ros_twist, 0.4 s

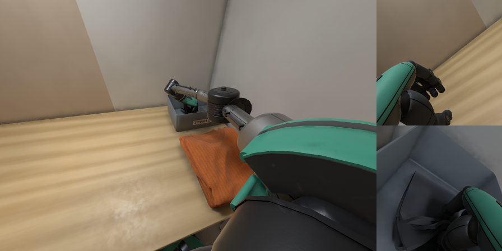R 568 -547 54, -1 -12 -99, -45 -89 11, 5, tips 9 33 125, 21 50 126, 7 56 127, -13 52 122, -28 49 110. L 521 294 225, 32 -14 -94, -85 40 -35, 31, tips 15 -24 124, 21 -69 125, 4 -69 125, -13 -70 122, -28 -72 109. Base. Head -43 35. Camera 118 -60 506, 52 -56 -65, -68 -73 8

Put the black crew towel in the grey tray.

right_twist: {linear: {x: 0.004, y: 0.010, z: -0.018}, angular: {x: 0.04, y: 0.01, z: 0.03}}
right_gripper: {position: 0.000}
right_thumb: {thumb_x: 0.000, thumb_y: 0.000, thumb_z: 0.000}
right_index: {index_x: 0.000, index_y: 0.000, index_z: 0.000}
right_middle: {middle_x: 0.000, middle_y: 0.000, middle_z: 0.000}
right_ring: {ring_x: 0.000, ring_y: 0.000, ring_z: 0.000}
right_little: {little_x: 0.000, little_y: 0.000, little_z: 0.000}
left_twist: {linear: {x: 0.000, y: 0.000, z: 0.000}, angular: {x: 0.00, y: 0.00, z: 0.00}}
left_gripper: {position: 0.031}
left_thumb: {thumb_x: 0.000, thumb_y: 0.000, thumb_z: 0.000}
left_index: {index_x: 0.000, index_y: 0.000, index_z: 0.000}
left_middle: {middle_x: 0.000, middle_y: 0.000, middle_z: 0.000}
left_ring: {ring_x: 0.000, ring_y: 0.000, ring_z: 0.000}
left_little: {little_x: 0.000, little_y: 0.000, little_z: 0.000}
cmd_vel: {linear: {x: 0.000, y: 0.000}, angular: {z: 0.000}}
head: {pan: 0.00, tilt: 0.00}
